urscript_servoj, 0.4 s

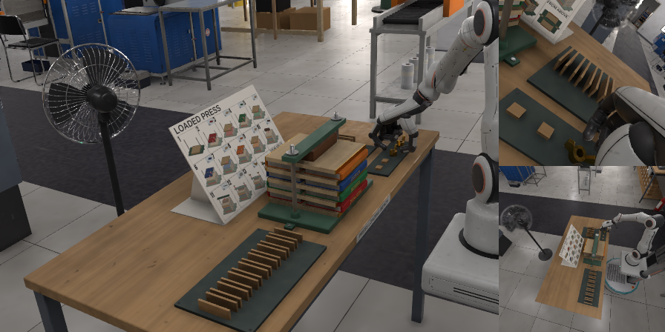R joints 55 10 119 38 47 -105, 452 -341 19, 0 -1 -100, 100 2 0, 23, tips 23 35 155, 24 98 156, 9 62 105, -14 57 94, -30 55 85. Torso joints 425. Base. Camera -132 1271 762, 54 -74 -41, -83 -56 -8
servoj([0.9537, 0.1773, 2.0689, 0.6707, 0.8134, -1.8321])
rq_move(212)
set_thumb([0.023, 0.035, 0.155])
set_index([0.024, 0.098, 0.156])
set_middle([0.009, 0.062, 0.105])
set_ring([-0.014, 0.057, 0.094])
set_little([-0.030, 0.055, 0.085])
set_torso([0.425])
set_base([0.000, 0.000, 0.0000])

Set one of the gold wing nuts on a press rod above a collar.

servoj([0.9553, 0.1960, 2.0805, 0.7089, 0.7938, -1.8670])
rq_move(213)
set_thumb([0.023, 0.036, 0.155])
set_index([0.023, 0.097, 0.156])
set_ring([-0.014, 0.058, 0.093])
set_little([-0.030, 0.055, 0.084])
set_base([0.000, 0.000, 0.0001])
